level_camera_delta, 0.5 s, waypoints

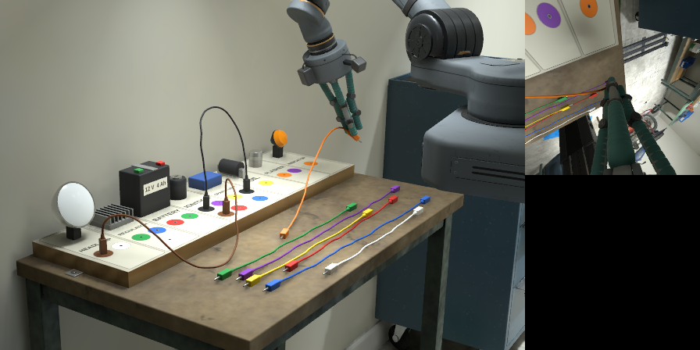R 210 442 1826, 37 92 15, 5 -18 98, 14. Base. Camera 585, 0 29 96, 100 -1 0

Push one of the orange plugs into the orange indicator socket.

R472495544492535555486 B500500500
